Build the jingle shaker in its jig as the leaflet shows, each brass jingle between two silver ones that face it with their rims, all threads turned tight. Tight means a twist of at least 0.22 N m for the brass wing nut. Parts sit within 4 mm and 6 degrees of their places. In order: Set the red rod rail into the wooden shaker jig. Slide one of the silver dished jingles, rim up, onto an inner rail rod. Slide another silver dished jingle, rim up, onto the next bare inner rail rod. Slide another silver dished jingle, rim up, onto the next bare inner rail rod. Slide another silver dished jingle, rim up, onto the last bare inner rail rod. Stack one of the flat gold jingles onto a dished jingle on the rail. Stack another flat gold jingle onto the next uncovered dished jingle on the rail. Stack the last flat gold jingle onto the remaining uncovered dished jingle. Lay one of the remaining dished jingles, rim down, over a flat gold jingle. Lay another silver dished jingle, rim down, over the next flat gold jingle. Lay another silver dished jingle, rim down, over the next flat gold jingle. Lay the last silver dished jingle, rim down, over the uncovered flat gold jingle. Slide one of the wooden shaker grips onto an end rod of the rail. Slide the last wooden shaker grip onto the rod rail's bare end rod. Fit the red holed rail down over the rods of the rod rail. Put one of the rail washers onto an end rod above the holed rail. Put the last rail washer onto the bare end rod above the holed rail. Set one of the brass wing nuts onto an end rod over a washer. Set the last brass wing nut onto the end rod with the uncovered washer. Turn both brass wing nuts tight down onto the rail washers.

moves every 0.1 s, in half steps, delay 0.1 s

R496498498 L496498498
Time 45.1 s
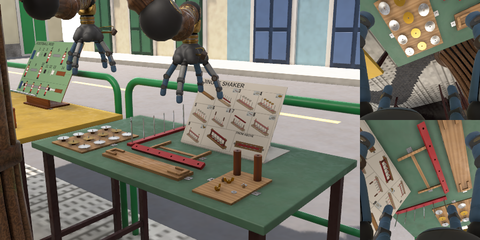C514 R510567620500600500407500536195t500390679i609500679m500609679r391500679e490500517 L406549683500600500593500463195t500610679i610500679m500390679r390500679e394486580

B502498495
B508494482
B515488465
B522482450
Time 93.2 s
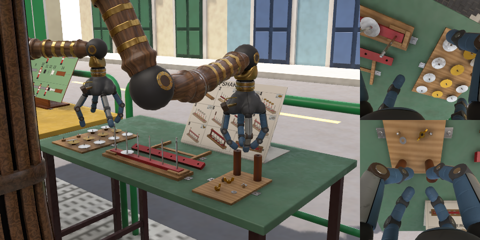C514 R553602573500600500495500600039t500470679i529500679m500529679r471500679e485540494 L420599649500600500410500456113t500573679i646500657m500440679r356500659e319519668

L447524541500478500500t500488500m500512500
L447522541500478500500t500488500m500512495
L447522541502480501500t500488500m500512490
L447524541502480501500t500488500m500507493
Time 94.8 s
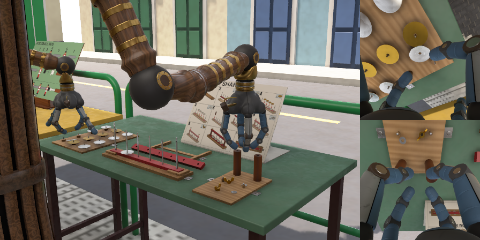C514 R552602573500600500495500600039t500470679i529500679m500529679r471500679e485540494 L380618682500600500448500415052t500536666i642500661m500465666r357500660e287508656

Li503500497m500499500
hold
Li505500496
Li503500497
L501498498
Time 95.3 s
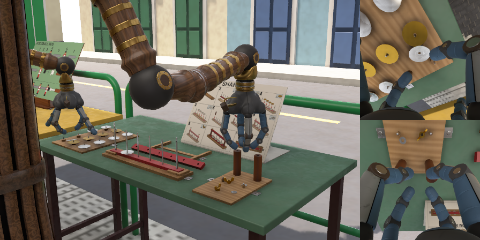C514 R552602573500600500494500600039t500470679i529500679m500529679r471500679e485540494 L380618681500600500448500415053t500536666i642500661m500464666r357500660e287507656

L502498497i505500496
Li505500496
hold
Li503500497
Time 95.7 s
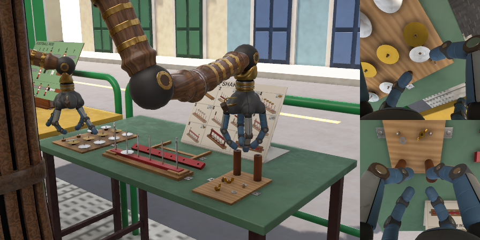C514 R552602573500600500494500600039t500470679i529500679m500529679r471500679e485540494 L380618681500600500448500415053t500536666i644500659m500464666r357500660e287507656

L498502499
L500520500496500502500
L500536500494500503500
L500538500494500503500
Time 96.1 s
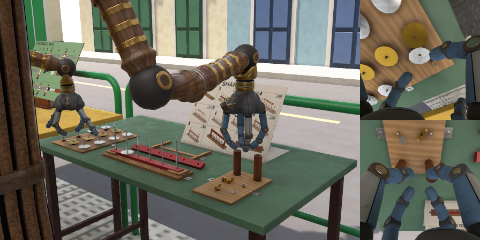C514 R552602573500600500495500600039t500470679i529500679m500529679r471500679e485540494 L380621681499600498448497415053t500536666i646500657m500464666r357500660e288508657

L497532501495500504500
L498526499
L499518497
L499508497
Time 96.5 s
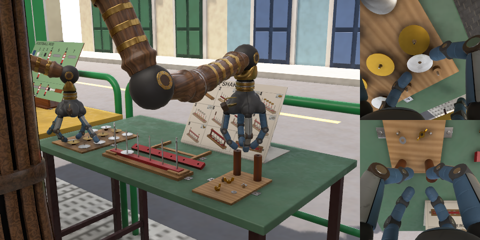C514 R552602574500600500494500600039t500470679i529500679m500529679r471500679e485540494 L380628681497600494448494415053t500536666i646500657m500464666r357500660e292511658

hold
hold
Lt500495497m500505497r497500498
hold
Lt500496497
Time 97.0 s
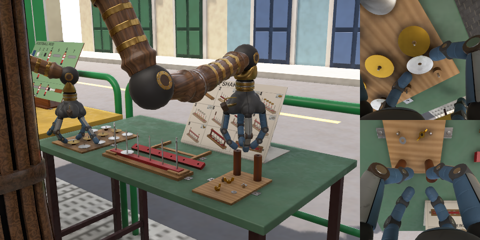C514 R552602573500600500494500600039t500470679i529500679m500529679r471500679e485540494 L380629681497600495448494415050t500535666i646500657m500465665r356500659e293512657

Lm500503499
Lm500504500
Lt500499500
Lt500503501m500501499
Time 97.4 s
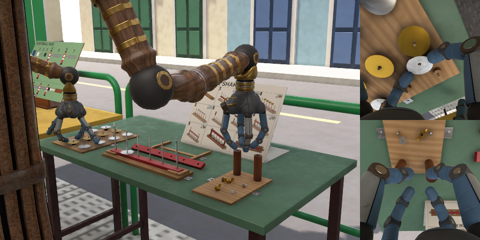C514 R552602573500600500494500600039t500470679i529500679m500529679r471500679e485540494 L380629681497600495448494415042t500531663i646500657m500469663r354500657e293512657

L498500499t500500499i497500502m500504497r502500502
Lt500499499i493500506m500505497r508500506
Li492500506
Lt500498498i492500506r508500506
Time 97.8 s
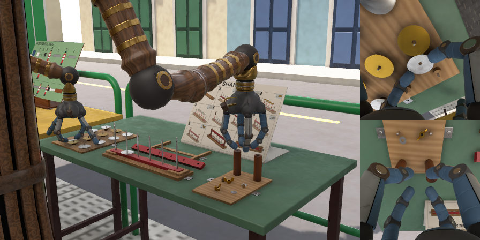C514 R552602573500600500494500600039t500470679i529500679m500529679r471500679e485540494 L380629681497600495448494415042t500533663i643500660m500471662r357500660e293512657

Li492500506m500504498r508500506
Li492500505r508500505
Li492500505r508500505
Li492500505r507500505
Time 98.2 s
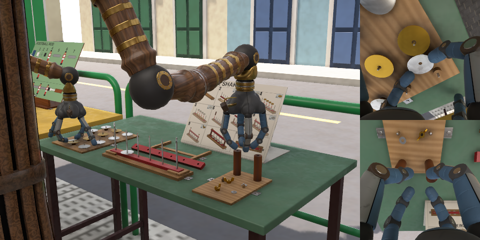C514 R552602573500600500494500600039t500470679i529500679m500529679r471500679e485540494 L380629681497600495448494415042t500533662i633500667m500471662r368500668e293512657

L501490498
L498478499i494500504r506500504
L503464495500502500500i494500504r506500503
L514448487500506500500
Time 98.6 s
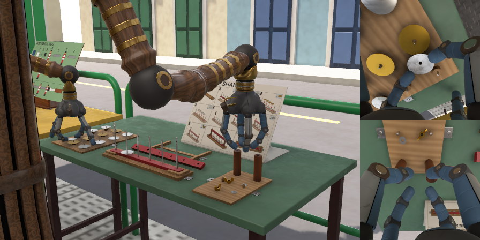C514 R552602573500600500494500600039t500470679i529500679m500529679r471500679e485540494 L380627681497600495448494415042t500533662i626500672m500472662r375500672e292511658

L534444469500512500500
L559448449502520501500
L576454435503526499500
L581456431501528498500
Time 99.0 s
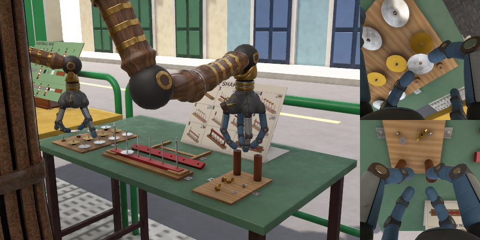C514 R552602573500600500494500600039t500470679i529500679m500529679r471500679e485540494 L387615675497600496440495420042t500533662i622500675m500472662r379500675e293509661

L580458428501528498500
L579458430501528498500
L578458432501528498500
L578456432500528500500
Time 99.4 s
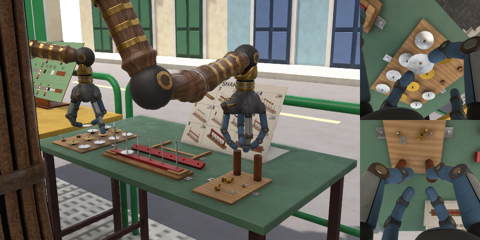C514 R553602573500600500495500600039t500470679i529500679m500529679r471500679e485540494 L405606661497600498425496434042t500533662i621500675m500472662r379500675e306512668

L579456430500528500500
L581458431501526498500
L579458430499526497500
L578458432499528497500
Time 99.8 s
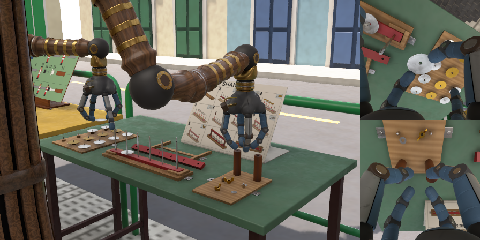C514 R553602573500600500494500600039t500470679i529500679m500529679r471500679e485540494 L423597646497600499413497452042t500533662i621500675m500472662r379500675e324517673

L574462434502528497500e598512510
L570470438502524497500t500498499m499505497e594510505
L557480449499520497500
L539492465499514497500
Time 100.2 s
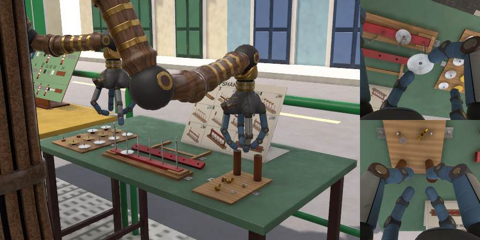C514 R553602573500600500494500600039t500470679i529500679m500529679r471500679e485540494 L440589632498600500405498470041t500533662i621500675m500472662r379500675e346520674

L538502466499514497500
L554510455499520497500
L563522446501522498500
L559536449501520498500
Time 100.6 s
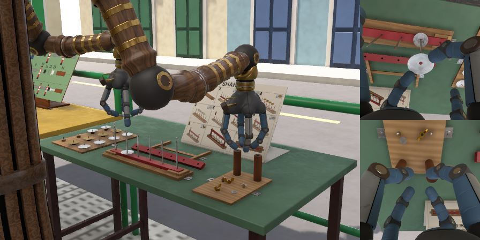C514 R552602573500600500495500600039t500470679i529500679m500529679r471500679e485540494 L451589623499600500401499483041t500533663i621500675m500472662r379500675e359522672

L542542462499516497500
L517538482
L499526497
hold
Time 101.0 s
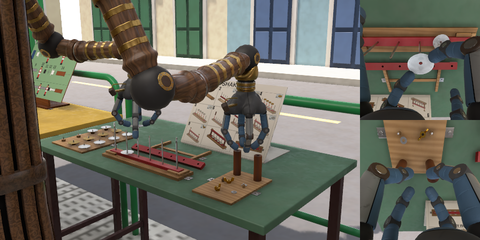C514 R553602573500600500495500600039t500470679i529500679m500529679r471500679e485540494 L461597615499600500400499494041t500533663i621500675m500472662r379500675e371524667

hold
L497500501501500498500
L500500500
hold
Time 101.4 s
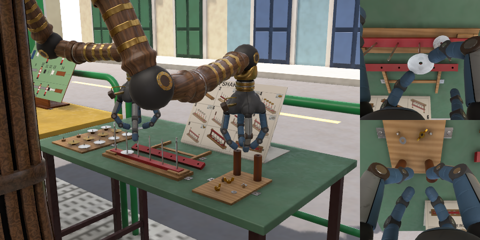C514 R553602573500600500494500600039t500470679i529500679m500529679r471500679e485540494 L460599616500600500400500494041t500533663i621500675m500472662r379500675e370524667

L498504499
L500512500
L501520498
L498526499
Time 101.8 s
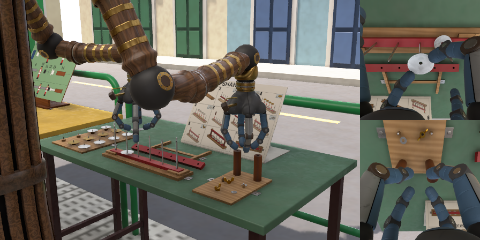C514 R553602573500600500494500600039t500470679i529500679m500529679r471500679e485540494 L461600616500600500400500494041t500533663i621500675m500472662r379500675e370525667

L498540499e502502497
L497560501
L497572501
L498574499
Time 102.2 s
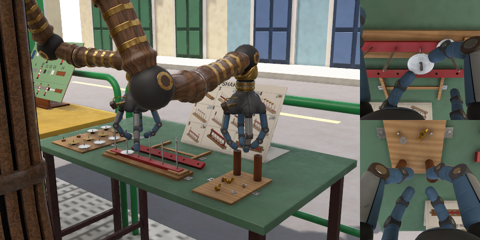C514 R553602573500600500495500600039t500470679i529500679m500529679r471500679e485540494 L461610615500600500400500494041t500533663i621500675m500472662r379500675e371526665

L498562499
L497544501
L497524501
hold
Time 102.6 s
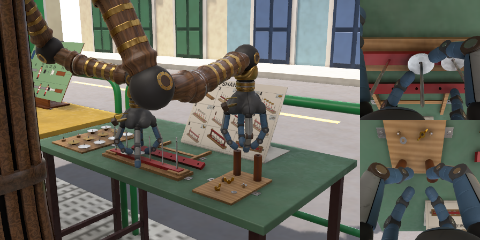C514 R553602573500600500494500600039t500470679i529500679m500529679r471500679e485540494 L461623615500600500400500494041t500533663i621500675m500472662r379500675e371529661

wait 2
L497500501
Lm500503499
Lt500499500m500501500
Lt500500501m500499500
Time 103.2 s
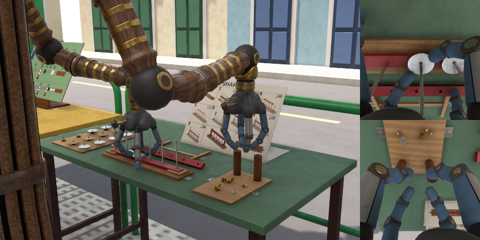C514 R553602573500600500494500600039t500470679i529500679m500529679r471500679e485540494 L461625615500600500400500494041t500533663i621500675m500472662r379500675e370529661

Lt500501502m500498500
Lt500503504m500497500
Lt500506507i510500494m500492505r490500494
L497498498t500506507i516500490m500492506r484500490
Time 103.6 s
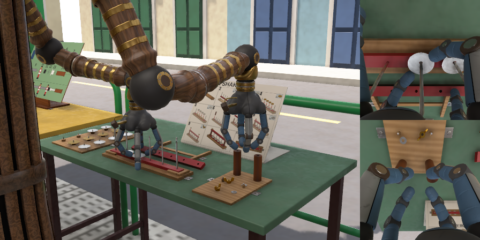C514 R553602573500600500494500600039t500470679i529500679m500529679r471500679e485540494 L461625616500600500400500494044t500535665i621500675m500471662r379500675e370529661

Lt500503504i516500489r484500490
Lt500498498i514500490r487500491
Lt500500499i510500492r490500492
Lt500499497r493500494
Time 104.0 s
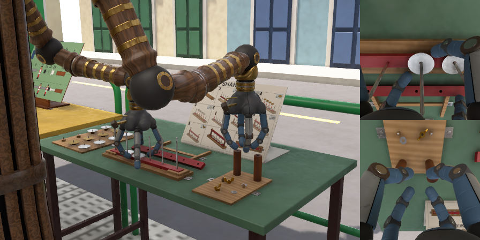C514 R553602573500600500494500600039t500470679i529500679m500529679r471500679e485540494 L461625615500600500400500494056t500539671i639500663m500463668r362500664e370529660

Li503500497
L497496501
L497476501r499500499
L497452501
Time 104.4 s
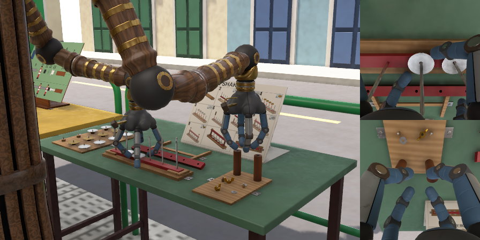C514 R553602573500600500494500600039t500470679i529500679m500529679r471500679e485540494 L461624615500600500400500494055t500538668i645500658m500463668r355500658e370529661

L498424499e504482525
L498404499e506478529
L497392501m500499500e507478527
L497394501e512478523
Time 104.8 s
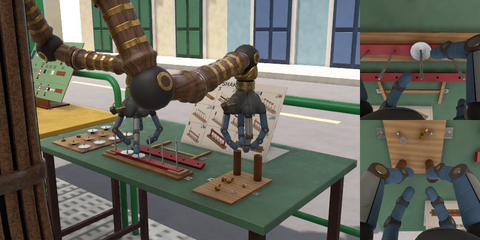C514 R553602573500600500495500600039t500470679i529500679m500529679r471500679e485541494 L461609615501600500400501494056t500538668i646500658m500463668r355500658e370526665

L497410501
L498432499
L498464499
L498488499
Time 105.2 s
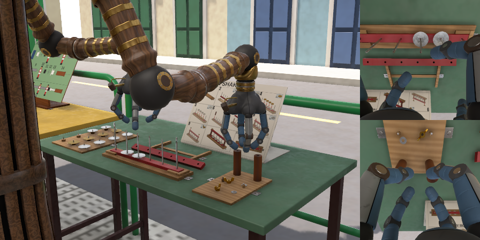C514 R553602573500600500494500600039t500470679i529500679m500529679r471500679e485540494 L461590615501600500400501494056t500538668i646500658m500462668r354500657e372523669

hold
hold
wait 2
L495500501
hold
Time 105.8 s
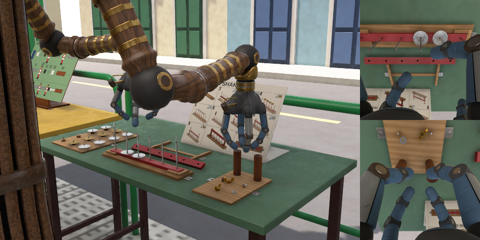C514 R553602573500600500494500600039t500470679i529500679m500529679r471500679e485540494 L461588615500600500400500494056t500538668i646500658m500462668r354500657e372522669

hold
hold
Lt500503502i499500501m500497502r501500501
Lt500519510i490500508m500481510r510500508
Lt500545514i478500515m500457514r522500515
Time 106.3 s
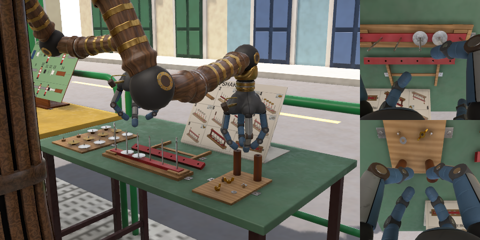C514 R553602573500600500494500600039t500470679i529500679m500529679r471500679e485540494 L461589616500600500400500494061t500540670i645500658m500460669r355500658e372522669

Lt500560508i470500518m500442509r530500518
Li474500514m500449501r526500514
Lt500522497i484500507m500469496
Lt500512498r507500503
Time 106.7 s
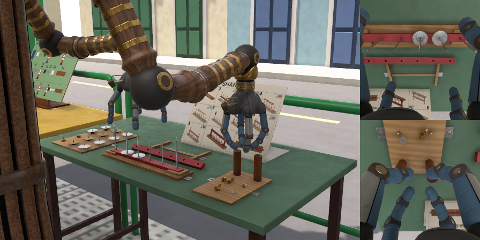C514 R553602573500600500494500600039t500470679i529500679m500529679r471500679e485540494 L461589616500600500400500494185t500602681i614500677m500398681r386500677e372522669

hold
Lt500504499
Lt500500499
L493492505t500490500i494500500m500505500r506500500
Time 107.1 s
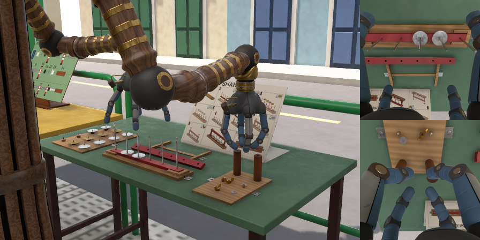C514 R553602573500600500494500600039t500470679i529500679m500529679r471500679e485540494 L461589616500600500400500494195t500611679i609500679m500391679r390500679e372522669

L488482514t500487500i489500500m500511500r511500500
L477480533t500489500i488500500m500511500r511500500
L459488560t500493500i489500500m500511500r511500500
L446496578t500495500i489500500m500511500r511500500
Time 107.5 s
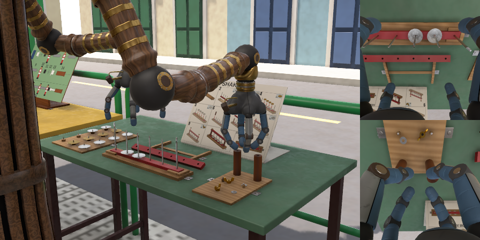C514 R553602573500600500494500600039t500470679i529500679m500529679r471500679e485540494 L458586621500600500400500494175t500597679i597500679m500402679r402500679e369521672

L440500585t500496500i489500500m500511500r511500500e422468540
L439500587t500494500i489500500m500511500r511500500e423462539
L441498588t500493500i489500500m500511500r511500500
L442498586t500492500i489500500m500511500r511500500
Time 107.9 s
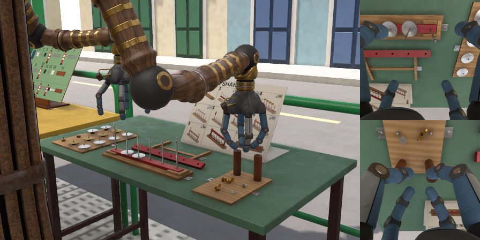C514 R553602573500600500494500600039t500470679i529500679m500529679r471500679e485540494 L445586639501600500400501494154t500590679i583500679m500416679r416500679e351514680

L442502586t500492500i488500500m500511500r511500500
L442506586t500491500i488500500m500511500r511500500
L442510586t500491500i488500500m500511500r511500500
L443518585t500491500i488500500m500512500r512500500
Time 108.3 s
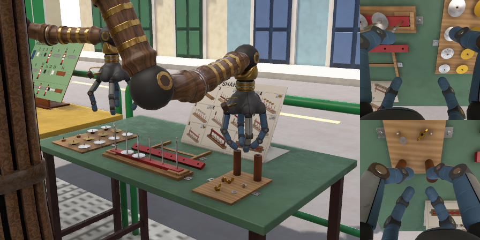C514 R553602573500600500494500600039t500470679i529500679m500529679r471500679e485540494 L432587658500600500400500494130t500579679i569500679m500429679r429500679e333507684

L442524585t500491500i488500500m500512500r512500500
L444532581t500490500i488500500m500512500r512500500
L446538578t500489500i488500500m500513500r513500500e458476501
L446542578t500488500i487500500m500513500r513500500
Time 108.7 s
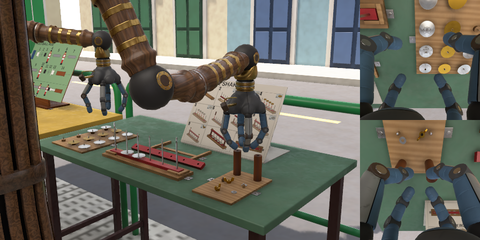C514 R552602573500600500494500600039t500470679i529500679m500529679r471500679e485540494 L420593677500600500400500494103t500567679i555500679m500444679r444500679e319501684

L448542579t500487500i487500500m500513500r513500500
L446542578t500487500i494500500m500506500r506500500
L446542578t500487499i495500499m500506499r506500499
L447542576t500494499m500502499r503500499
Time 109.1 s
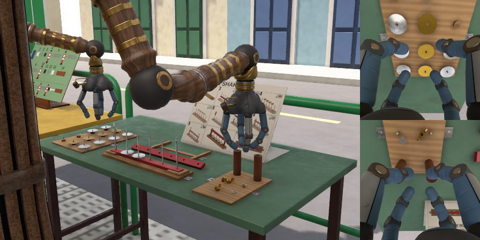C514 R552602573500600500494500600039t500470679i529500679m500529679r471500679e485540494 L408603694500600500400500494074t500550679i542500679m500456679r456500679e311497683

L447542576t500492497i485500495m500515495r515500495
L454538568t500498500i499500500m500502500r502500500
L466528552t500497501
L478516531e504496505
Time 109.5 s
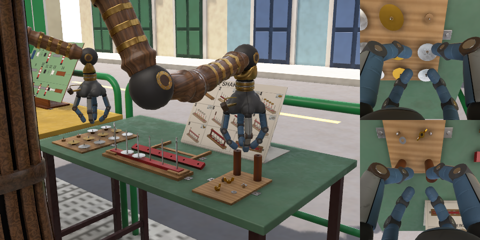C514 R552602574500600500494500600039t500470679i529500679m500529679r471500679e485540494 L398612710500600499400500494059t500543678i535500677m500464677r464500677e308497682

L489506512t500496498i494500498m500506498r506500498
Lt500486494i479500491m500521491r521500491
Lt500499501i502500501m500498501r498500501
hold
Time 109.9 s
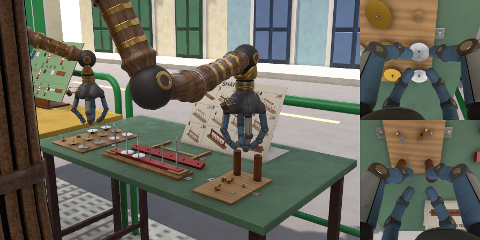C514 R552602573500600500494500600039t500470679i529500679m500529679r471500679e485540494 L396614713500600500400500494040t500533675i527500674m500473674r473500674e307496682

hold
L501498498
L504498498t500501500
L503498495r499500500
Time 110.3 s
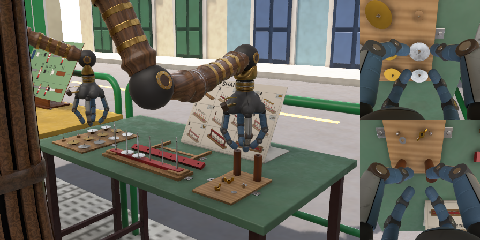C514 R552602574500600500494500600039t500470679i529500679m500529679r471500679e485540494 L396614713500600500400500494059t500539679i539500679m500461679r461500679e307496682

hold
hold
hold
L500514500
L500532500
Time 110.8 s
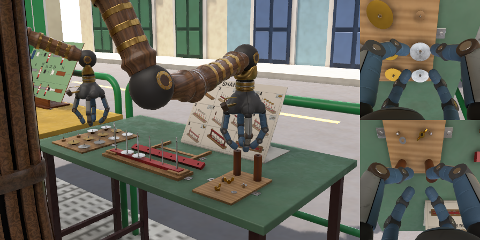C514 R552602573500600500494500600039t500470679i529500679m500529679r471500679e485540494 L396614713500600500400500494060t500540679i539500679m500461679r460500679e308496682

L499538497
L499534497
L499528497
L499522497
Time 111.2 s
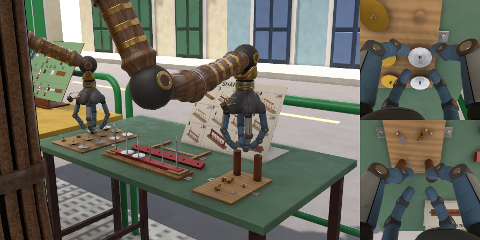C514 R552602574500600500494500600039t500470679i529500679m500529679r471500679e485540494 L396621713500600500400500494060t500540679i539500679m500461679r460500679e310500681

L498512499
hold
hold
L499498497
Lt500497500i497500500m500503500r503500500
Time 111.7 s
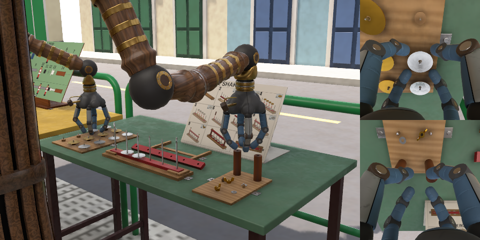C514 R552602573500600500494500600039t500470679i529500679m500529679r471500679e485540494 L396625713500600500400500494060t500540679i539500679m500461679r460500679e312502680

Lt500494500i495500500m500505500r505500500
Li495500500m500505500r505500500
Lt500495500i495500500m500505500r505500500
Lt500497499i496500499m500504499r504500499
Lt500495498i493500497m500507497r507500497
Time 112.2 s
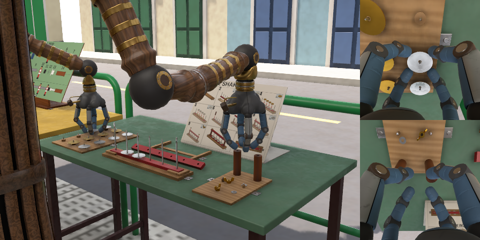C514 R552602573500600500494500600039t500470679i529500679m500529679r471500679e485540494 L396625713500600500400500494048t500534679i534500679m500466679r465500679e312502680

Lt500498499i498500499m500502499r502500499
Lt500496499i495500498m500506498r506500498
L499496497
L499484497r505500498
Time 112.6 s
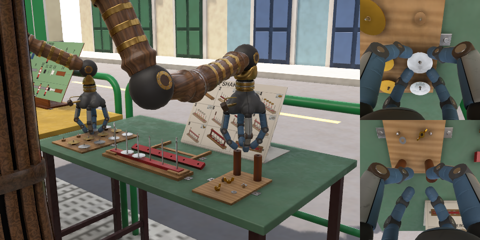C514 R552602573500600500494500600039t500470679i529500679m500529679r471500679e485540494 L396625713500600500400500494045t500532679i532500678m500468678r468500678e312502680

L499470497
L506456490
L517446475t500496498e495478513
L535448446e505488512
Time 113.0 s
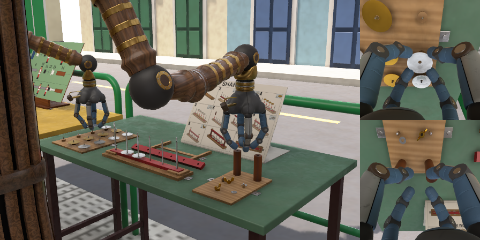C514 R552602574500600500494500600039t500470679i529500679m500529679r471500679e485540494 L397617711500600500400500494044t500532679i532500678m500468678r468500678e309500680

L551456423e517502507
L559462412e527512506
L559462412
L559462412
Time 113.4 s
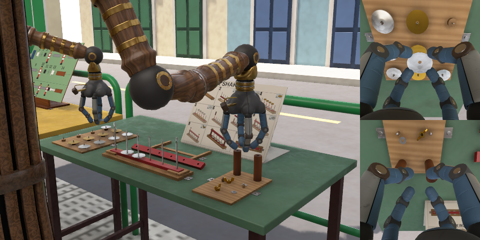C514 R552602573500600500495500600039t500470679i529500679m500529679r471500679e485540494 L409608695500600500400500494044t500532678i532500678m500468678r468500678e311499682

L560462410
L558464411
L558464411
L560466410
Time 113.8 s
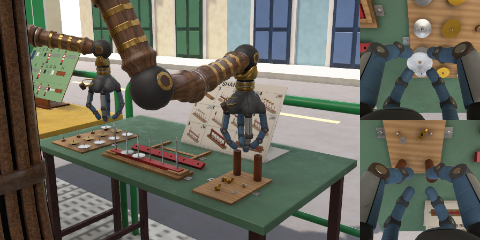C514 R552602573500600500494500600039t500470679i529500679m500529679r471500679e485541494 L422600676500600500400500494044t500532678i532500678m500468678r468500678e319503683

L560470410e568524502
L561476408
L560480410
L560486407
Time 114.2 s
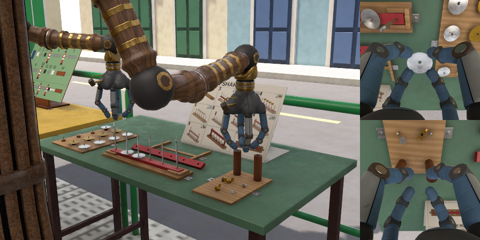C514 R553602573500600500495500600039t500470679i529500679m500529679r471500679e485541494 L436594657500600500400500494044t500532678i532500678m500468678r468500678e333509682

L561492406
L561498406
L561498408
L561498408e589526465
